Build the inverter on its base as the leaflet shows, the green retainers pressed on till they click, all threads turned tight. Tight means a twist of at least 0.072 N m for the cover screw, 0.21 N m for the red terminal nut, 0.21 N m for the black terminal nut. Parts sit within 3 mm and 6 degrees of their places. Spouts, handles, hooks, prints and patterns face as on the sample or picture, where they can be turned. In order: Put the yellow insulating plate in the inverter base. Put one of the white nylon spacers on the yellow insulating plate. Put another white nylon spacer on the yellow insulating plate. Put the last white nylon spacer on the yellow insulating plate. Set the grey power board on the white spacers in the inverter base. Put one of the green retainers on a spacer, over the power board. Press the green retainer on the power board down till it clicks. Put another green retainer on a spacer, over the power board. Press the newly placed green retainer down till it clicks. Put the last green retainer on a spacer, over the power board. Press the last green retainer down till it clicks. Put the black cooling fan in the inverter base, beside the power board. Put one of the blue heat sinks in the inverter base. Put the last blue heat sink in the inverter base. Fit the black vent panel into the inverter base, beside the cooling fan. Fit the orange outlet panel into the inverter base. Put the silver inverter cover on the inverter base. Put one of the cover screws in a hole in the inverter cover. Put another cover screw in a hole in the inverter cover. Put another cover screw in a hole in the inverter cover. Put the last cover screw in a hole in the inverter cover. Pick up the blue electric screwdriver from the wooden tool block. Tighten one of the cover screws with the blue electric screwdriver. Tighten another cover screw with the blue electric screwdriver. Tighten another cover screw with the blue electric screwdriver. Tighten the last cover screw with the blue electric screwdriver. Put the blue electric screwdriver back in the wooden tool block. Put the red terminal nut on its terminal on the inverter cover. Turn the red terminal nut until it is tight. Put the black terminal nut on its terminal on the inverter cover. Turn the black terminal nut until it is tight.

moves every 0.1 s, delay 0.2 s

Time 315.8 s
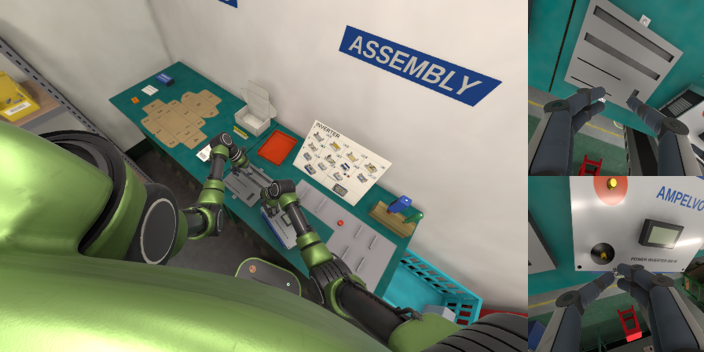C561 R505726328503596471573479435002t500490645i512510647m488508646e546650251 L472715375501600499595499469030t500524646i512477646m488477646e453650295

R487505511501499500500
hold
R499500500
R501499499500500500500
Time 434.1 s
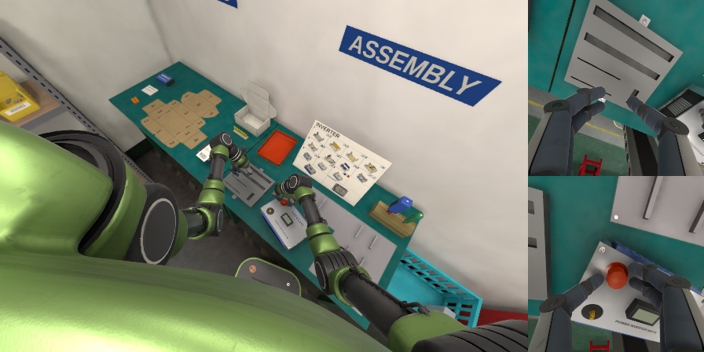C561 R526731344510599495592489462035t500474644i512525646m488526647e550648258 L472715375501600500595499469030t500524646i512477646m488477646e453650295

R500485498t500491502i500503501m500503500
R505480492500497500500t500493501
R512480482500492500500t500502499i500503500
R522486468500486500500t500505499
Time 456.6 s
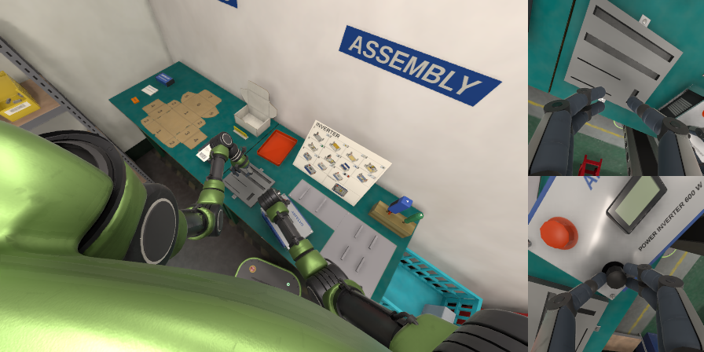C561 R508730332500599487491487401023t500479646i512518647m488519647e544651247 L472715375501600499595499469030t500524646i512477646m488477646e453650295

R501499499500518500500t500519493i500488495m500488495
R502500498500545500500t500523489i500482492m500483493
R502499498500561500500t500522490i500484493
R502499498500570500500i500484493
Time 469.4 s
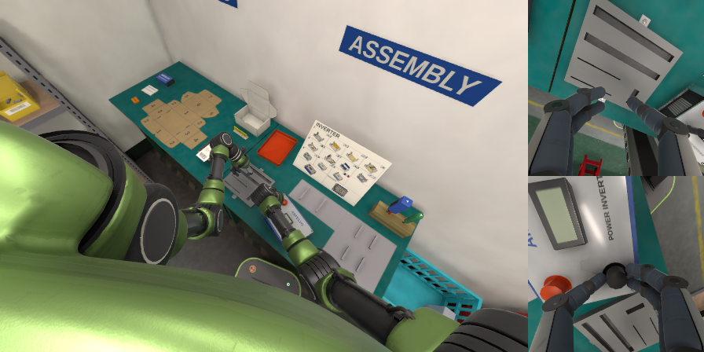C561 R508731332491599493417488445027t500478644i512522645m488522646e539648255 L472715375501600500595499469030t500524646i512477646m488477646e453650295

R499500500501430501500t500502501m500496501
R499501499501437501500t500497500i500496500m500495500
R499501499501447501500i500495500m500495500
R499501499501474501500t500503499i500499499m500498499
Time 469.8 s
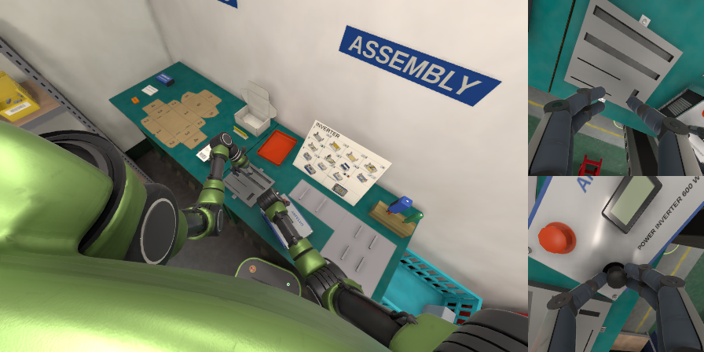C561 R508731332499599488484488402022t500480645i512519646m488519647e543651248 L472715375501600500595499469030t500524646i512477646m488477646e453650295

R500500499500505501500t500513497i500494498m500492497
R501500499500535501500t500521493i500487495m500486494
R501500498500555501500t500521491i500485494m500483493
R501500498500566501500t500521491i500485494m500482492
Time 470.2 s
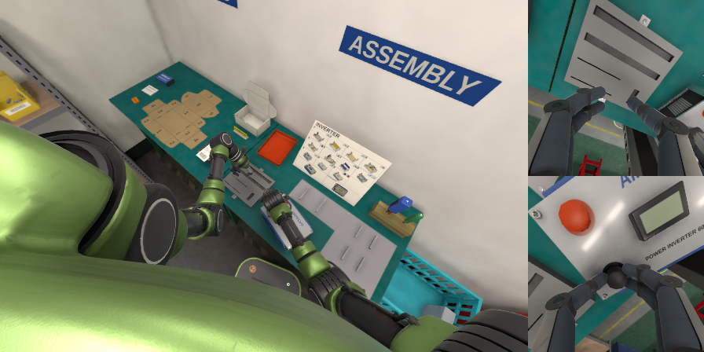C561 R508731332502599489509489401019t500481645i512516646m488518647e546652245 L472715375501600500595499469030t500524646i512477646m488477646e453650295

R501500497500571500500m500481492
R501500497500573500500
R501500497500574500500
R501500497500575500500
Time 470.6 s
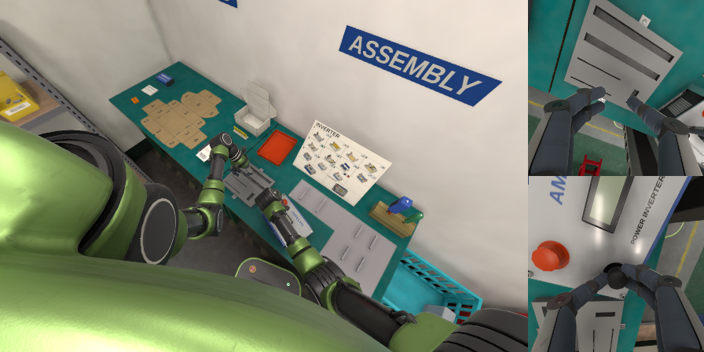C561 R508731332493599490441488420017t500482644i512515646m488517646e542651249 L472715375501600499595499469030t500524646i512477646m488477646e453650295

R500500497499575500500
R500500498499574500500
R500500498499574500500
R500500498499574500500
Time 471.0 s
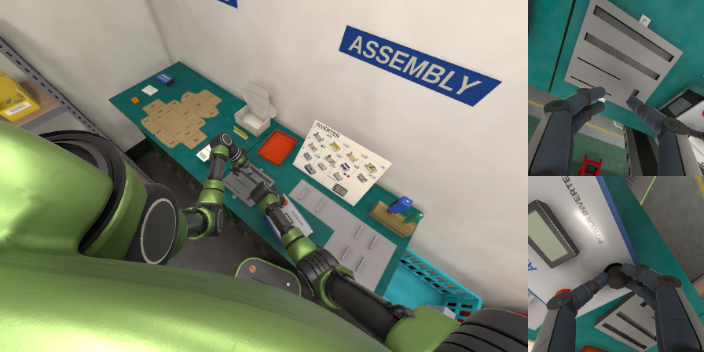C561 R508731332488599500401488491017t500482644i512515646m488517646e538647257 L472715375501600500595499469030t500524646i512477646m488477646e453650295

R499500498499575500500
R499500498499575500500
R499500499499574501500
R500500499499574501500
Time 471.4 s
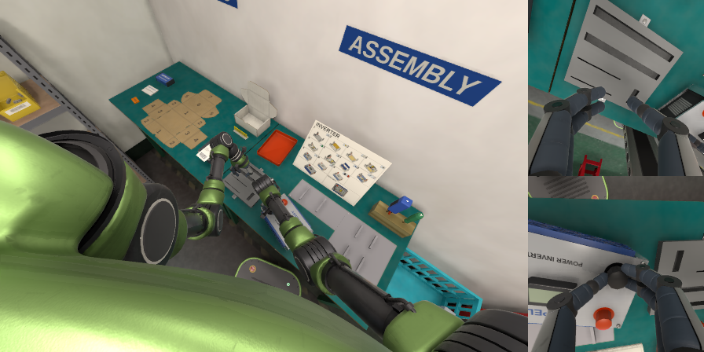C561 R508731331492599509427488567017t500483644i512516646m488517646e536643265 L472715375501600500595499469030t500524646i512477646m488477646e453650295

R500500499499574501500
R500500499500575501500
R500500500500575501500
R500500500500575501500
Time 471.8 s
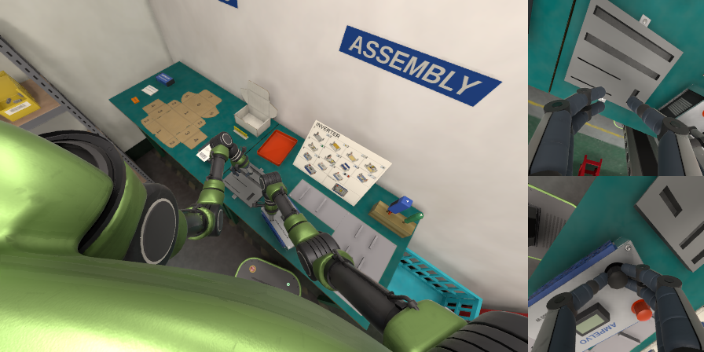C561 R508731331501599512501488599017t500483644i512516646m488517646e538643268 L472715375501600500595499469030t500524646i512477646m488477646e453650295

R500500500500575501500
R501500500500575501500
R501500500501575501500
R501500500501574501500
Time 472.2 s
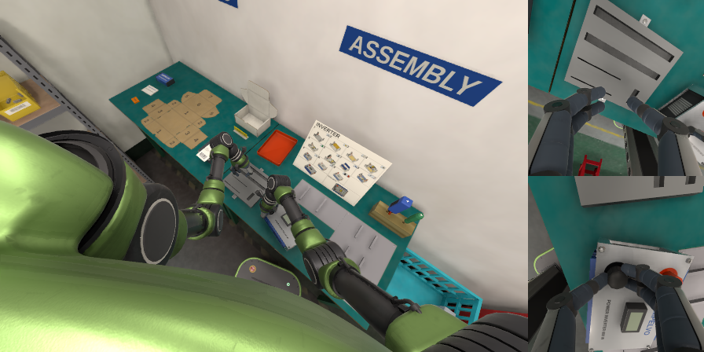C561 R508731332509599507575488565017t500482644i512516646m488517646e542646262 L472715375501600499595499469030t500524646i512477646m488477646e453650295

R502500500501574501500
R502500499501574500500
R502500499501573500500t500519492m500482493
R502500499501566500500t500510497i500493498m500491497
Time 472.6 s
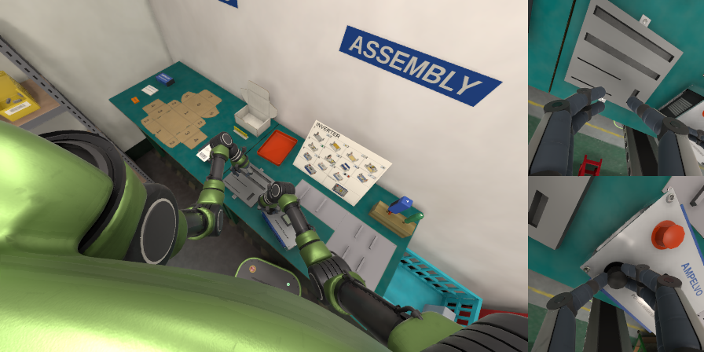C561 R508731332512599498599488488017t500482644i512515646m488517646e546650253 L472715375501600499595499469030t500524646i512477646m488477646e453650295

R502500499501557501500t500501500i500501500m500501500
R501500498501541501500t500498500i500502500m500502500
R501501498501524500500t500497500i500503500m500503500
R500501498500511500500t500497500i500504500m500503500
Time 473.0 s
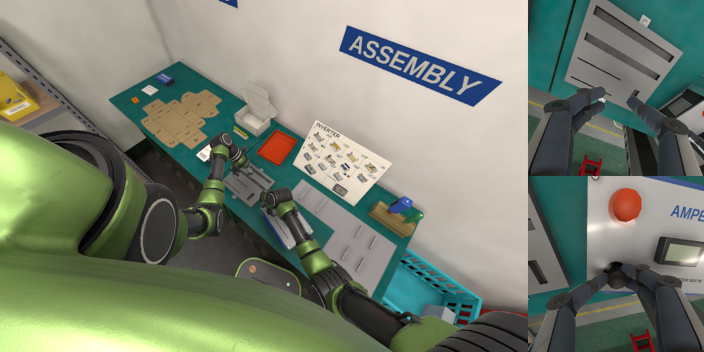C561 R508731332507599491565489425019t500481644i512517646m488519647e547652246 L472715375501600499595499469030t500524646i512477646m488477646e453650295

Rt500497500m500503500
Rt500496500
R500500499
R500500499500497500500t500496501
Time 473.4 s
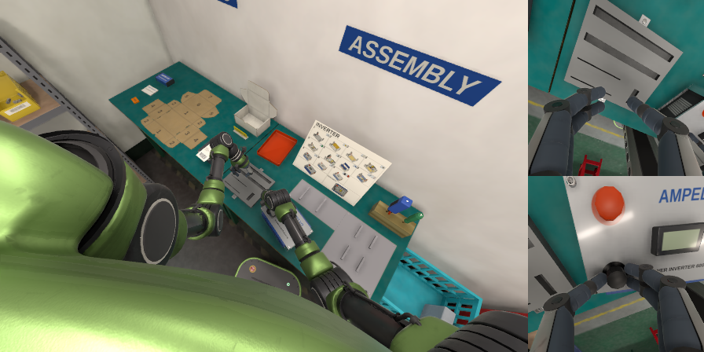C561 R508731332506599491554489417025t500479644i512520646m488522647e547652245 L472715375501600500595499469030t500524646i512477646m488477646e453650295

R500500498500484500500t500496501
R500500498500469500500
R500500497499451500500
R499501497499438500500t500497501
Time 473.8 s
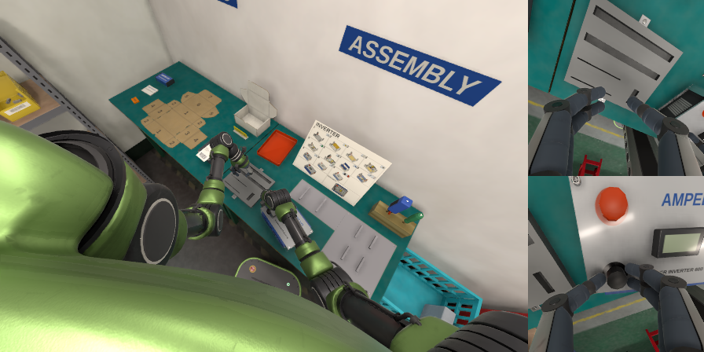C561 R508731332507599492561489422028t500477644i512521646m488523647e547652245 L472715375501600500595499469030t500524646i512477646m488477646e453650295

R499501497499430500500
R498501497500426501500
R499501496499424501500
R499501495499423501500t500498502
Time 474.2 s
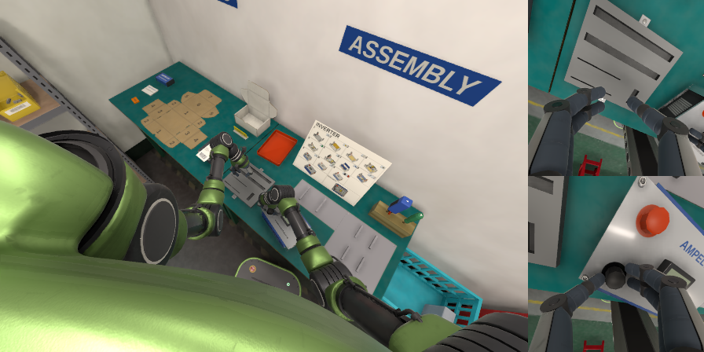C561 R508731332512599498597487478029t500476644i512521646m488523647e546651250 L472715375501600500595499469030t500524646i512477646m488477646e453650295

R500501495499423500500
R501501495498424500500t500499502
R502502495498424500500
R502502496498424500500t500498501
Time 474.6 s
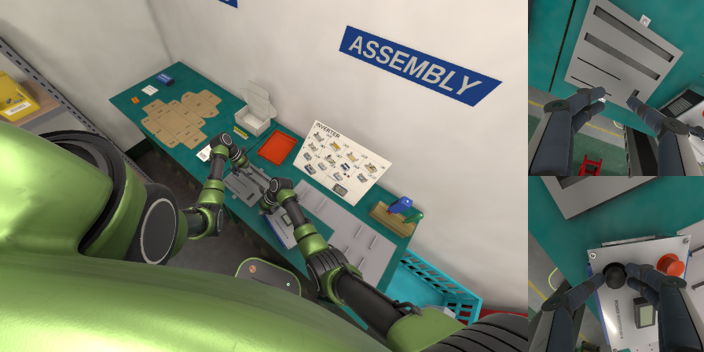C561 R508731332509599509579487560028t500476645i512521646m488523647e544648258 L472715375501600500595499469030t500524646i512477646m488477646e453650295

R503502496499424499500
R503502496499424499500
R503502496499423499500t500498500
R503502497499423499500t500497501i500497500m500495500
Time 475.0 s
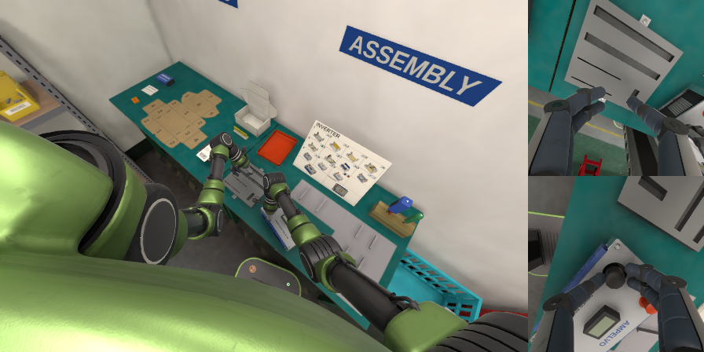C561 R508731332500599513506487599028t500477645i512521646m488523647e540644266 L472715375501600500595499469030t500524646i512477646m488477646e453650295

R503502498500423499500t500498501i500496500m500494500
R503502499500425499500i500496500
R503502499500434498500i500496500m500495499
R503502499500445498500t500502500
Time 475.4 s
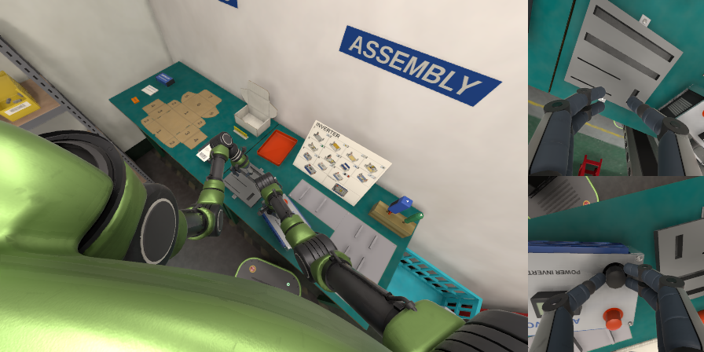C561 R508731332490599508428488568024t500477644i512518646m488519647e536643267 L472715375501600500595499469030t500524646i512477646m488477646e453650295

R502502499500464499500t500511496i500491496m500491496
Rt500519493i500485494m500485494
Rt500518492i500484493m500484493
Rt500518493i500483493m500483493
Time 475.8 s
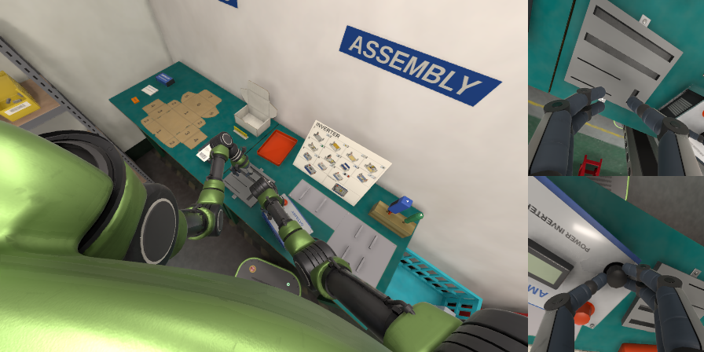C561 R508731332489599501402489518018t500481643i512517646m488516646e536645262 L472715375501600499595499469030t500524646i512477646m488477646e453650295

hold
hold
R501499497500509500500
R501499497500520500500
R500500497500534500500
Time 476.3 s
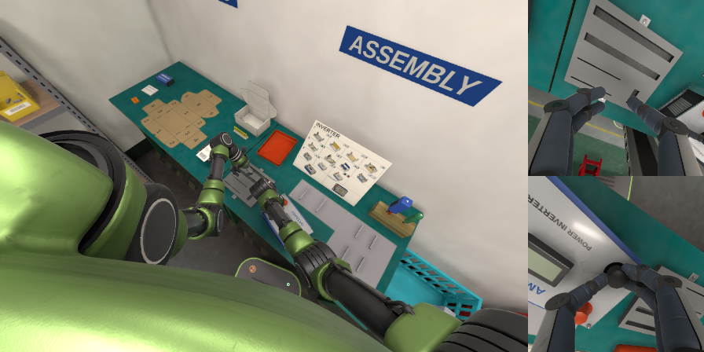C561 R508731332489599501402489515016t500482643i512516646m488515646e536645261 L472715375501600499595499469030t500524646i512477646m488477646e453650295

R500500497500542500500
R500500497500542500500
R500500497500537500500
R500500497500530500500
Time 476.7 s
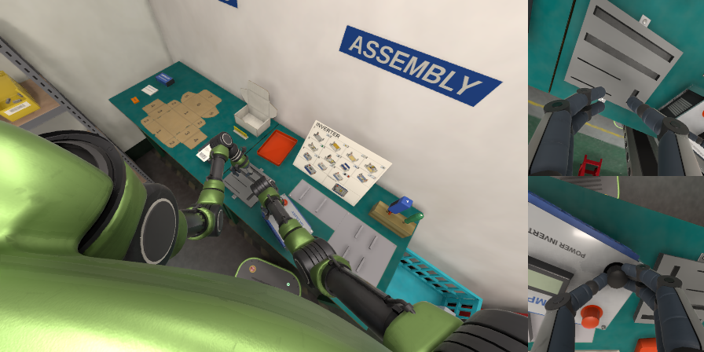C561 R508731331490599505411489544016t500482643i512516646m488515646e535644264 L472715375501600499595499469030t500524646i512477646m488477646e453650295

R500500498500526501500
R500500498500526501500
R500500498500529501500
R500500498500532500500
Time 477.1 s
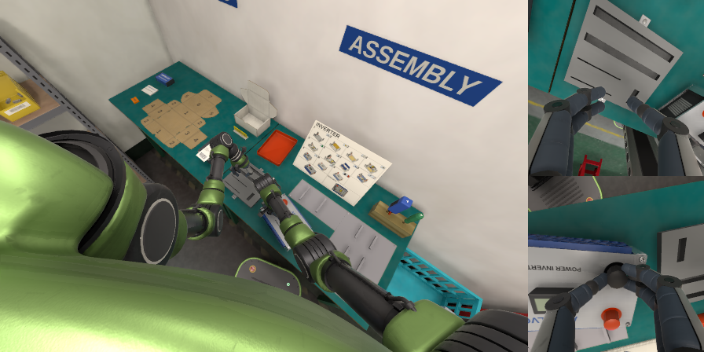C561 R508731331493599509434489574016t500482643i512516646m488515646e535643266 L472715375501600499595499469030t500524646i512477646m488477646e453650295

R500500498500533500500
R499499498500534500500
R499499498500534501500
R499499498500534501500
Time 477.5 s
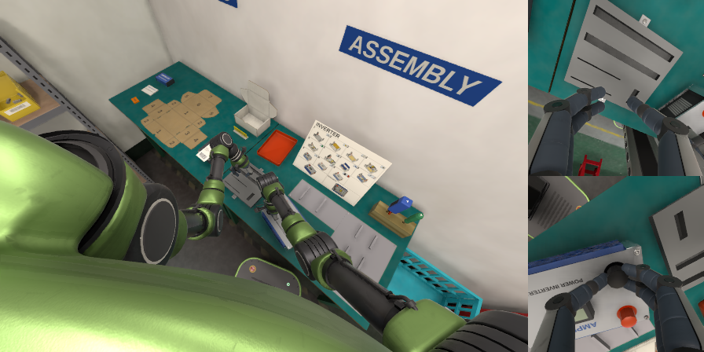C561 R508731331496599510463489592016t500483643i512516646m488515646e536642268 L472715375501600499595499469030t500524646i512477646m488477646e453650295

R499499498500533501500
R499499499500533501500
R499499499501534500500
R499499499501534500500
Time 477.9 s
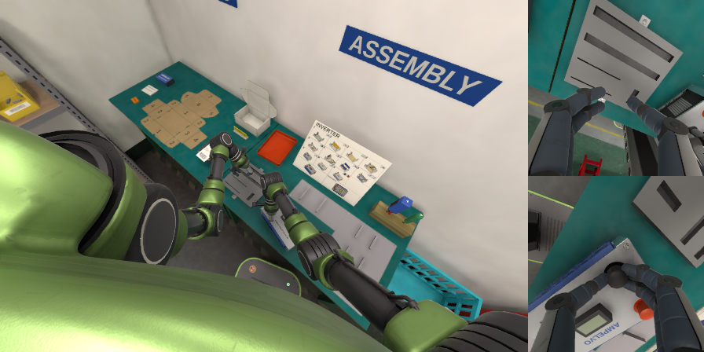C561 R508731331500599511501489599016t500483643i512516646m488515646e538643267 L472715375501600499595499469030t500524646i512477646m488477646e453650295

R499499499501534500500
R500499499500534501500
R500499499500534501500
R500499499500534500500
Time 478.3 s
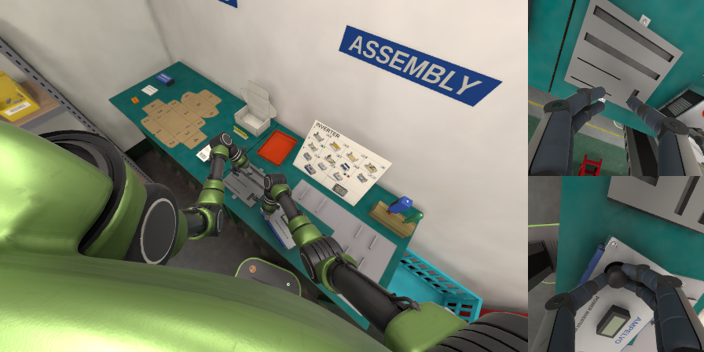C561 R508731331505599510538489592016t500483643i512516646m488515646e540644265 L472715375501600499595499469030t500524646i512477646m488477646e453650295

R500499499501533500500
R500499499501527500500
R501499498500494500500
hold
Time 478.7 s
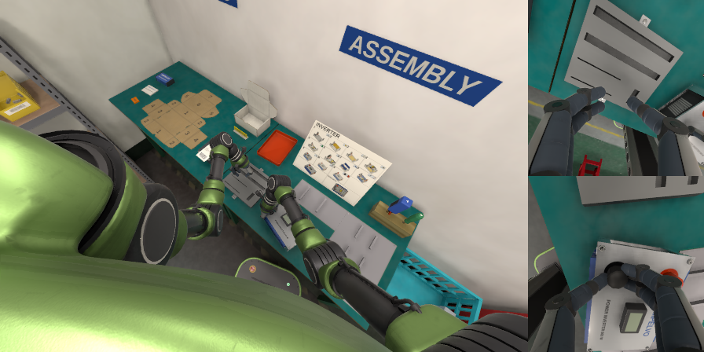C561 R508731331508599507570489571016t500483643i512515646m488516646e542646262 L472715375501600499595499469030t500524646i512477646m488477646e453650295

hold
hold
hold
Rt500511496i500489496m500488495
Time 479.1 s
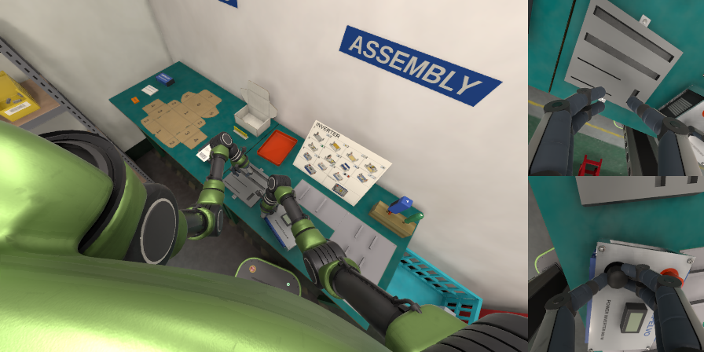C561 R508732331508599508566489574016t500483643i512515646m488515646e542646262 L472715375501600499595499469030t500524646i512477646m488477646e453650295

Rt500503499i500497499m500497499
Rt500499500i500501500m500501500
Rt500498500i500502500m500502500
Rt500497500i500503500m500503500
Rt500494501i500506500m500506500
Rt500491502i500508500m500509500
Rt500490502i500507500m500507500
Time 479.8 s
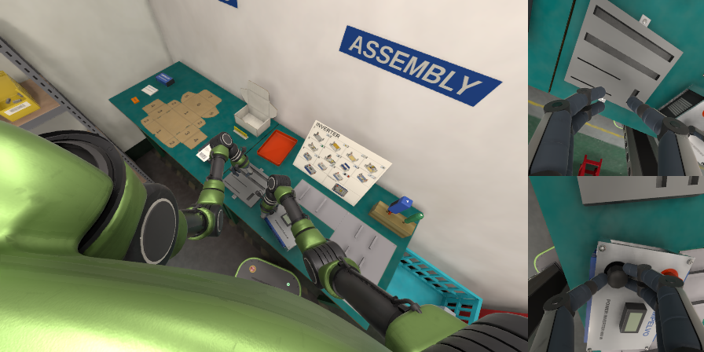C561 R508731331508599508566489574021t500480643i512519646m488518646e542646262 L472715375501600499595499469030t500524646i512477646m488477646e453650295

Rt500489502i500504500m500504500
Rt500489502i500501500
R500498499t500490502
R500490498t500491502
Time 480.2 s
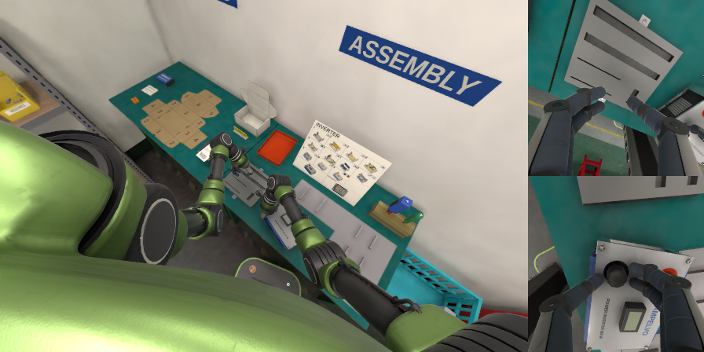C561 R508731331508599508566489574035t500474644i512526646m488526646e542646262 L472715375501600500595499469030t500524646i512477646m488477646e453650295

R503481496t500484501i500508500m500508500
R511475490t500488500i500512500m500512500
R522476480t500497499
R535478469t500503499
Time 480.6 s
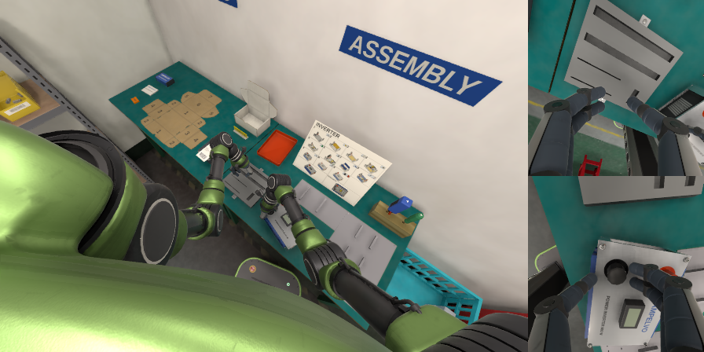C561 R508728331508599508566489574048t500463646i512527646m488527646e543646261 L472715375501600499595499469030t500524646i512477646m488477646e453650295

R544479461t500504500
R550479456
R553479455501500500500
R556479458504502500500
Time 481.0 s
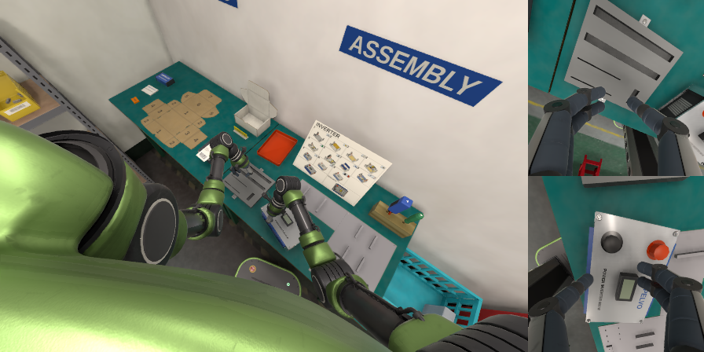C561 R517721323507599508566489574061t500460645i512538646m488537646e549651249 L472715375501600499595499469030t500524646i512477646m488477646e453650295

R558478462508504500500
R561477468511505500500
R562477472513506499500
R558479477512505498500
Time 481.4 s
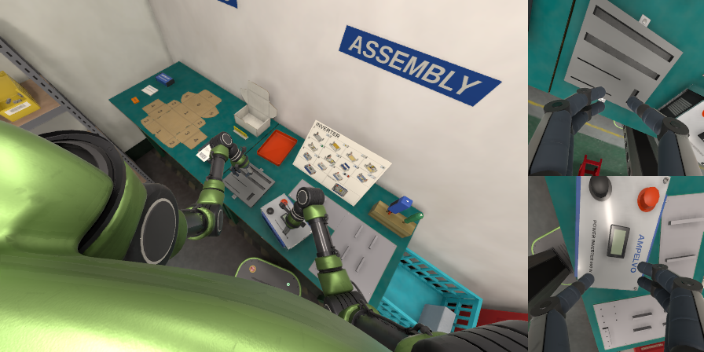C561 R535714309507599512567487573060t500460646i512538646m488538646e555654229 L472715375501600499595499469030t500524646i512477646m488477646e453650295

R551483481511504497500
R539487486508503496500
R528491491506502496500
R516495495
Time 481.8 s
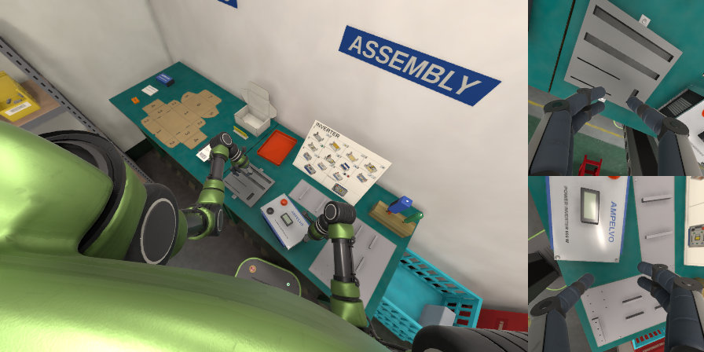C561 R554707302508596525571477566060t500460646i512538646m488538646e554654213 L472715376501600500595499469030t500524646i512477646m488477646e453650296

hold
hold
hold
hold
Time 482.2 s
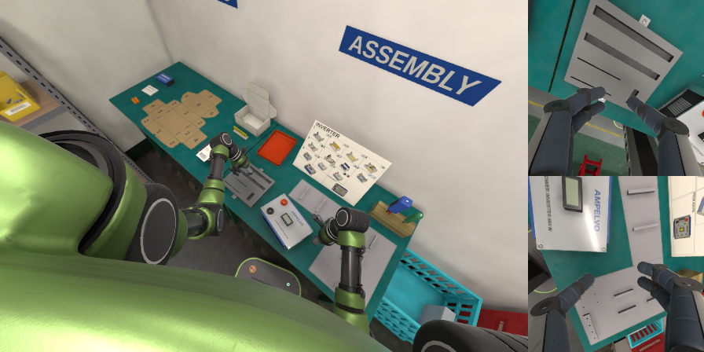C561 R562704299512595530571471564060t500460646i512538646m488538646e552653209 L472715376501600500595499469030t500524646i512477646m488477646e453650295

hold
hold
R499500500
hold
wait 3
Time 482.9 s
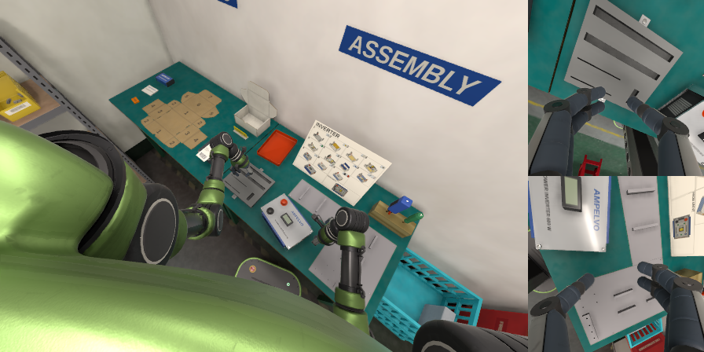C561 R561705300512595530571471564060t500460646i512538646m488538646e552653209 L472715376501600500595499469030t500524646i512477646m488477646e453650295

hold
hold
hold
hold
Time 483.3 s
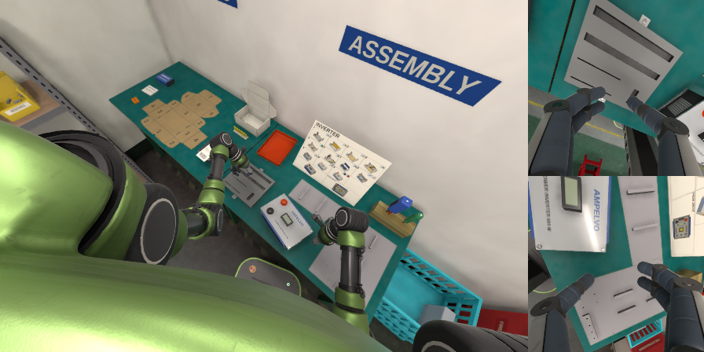C561 R561705300512595530571471564060t500460646i512538646m488538646e552653209 L472715375501600500595499469030t500524646i512477646m488477646e453650295

hold
hold
hold
hold
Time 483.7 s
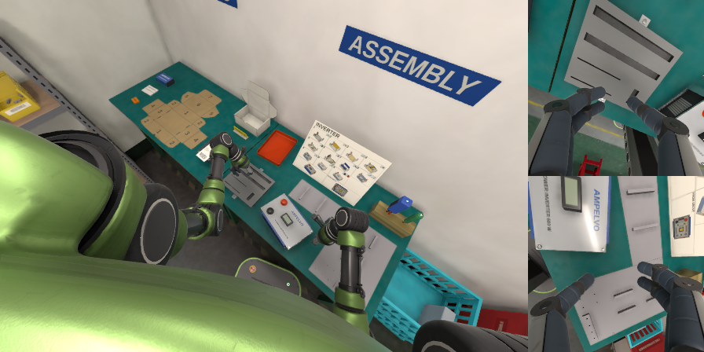C561 R561705300512595530571471564060t500460646i512538646m488538646e552653209 L472715376501600500595499469030t500524646i512477646m488477646e453650295

done
